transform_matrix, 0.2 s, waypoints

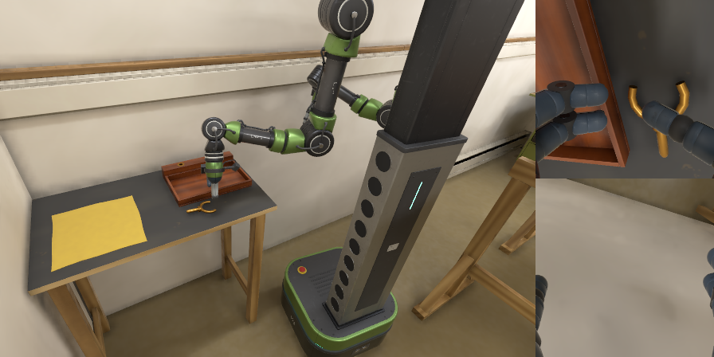R 493 -8 957, 12 2 -99, -50 86 -5, 126, tips 0 -75 146, 12 74 147, -12 74 147. L 154 584 880, 27 0 -96, -95 15 -26, 25, tips 0 22 129, 12 -20 130, -12 -20 130. Base. Camera -682 760 1526, 75 -34 -57, -37 -92 7
right matrix: -0.856 -0.504 0.120 0.493 -0.505 0.863 0.018 -0.008 -0.113 -0.045 -0.993 0.957; gripper: 0.126; thumb: 0.000 -0.075 0.146; index: 0.012 0.074 0.147; middle: -0.012 0.074 0.147
left matrix: -0.145 -0.953 0.267 0.154 -0.989 0.151 0.002 0.584 -0.042 -0.264 -0.964 0.880; gripper: 0.025; thumb: 0.000 0.022 0.129; index: 0.012 -0.020 0.130; middle: -0.012 -0.020 0.130
base: 0.000 0.000 0.000

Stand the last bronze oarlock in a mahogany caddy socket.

right matrix: -0.855 -0.504 0.121 0.493 -0.505 0.863 0.018 -0.008 -0.114 -0.046 -0.992 0.957
left matrix: -0.255 -0.962 0.097 0.124 -0.966 0.258 0.021 0.602 -0.046 -0.088 -0.995 0.878; index: 0.012 -0.021 0.130
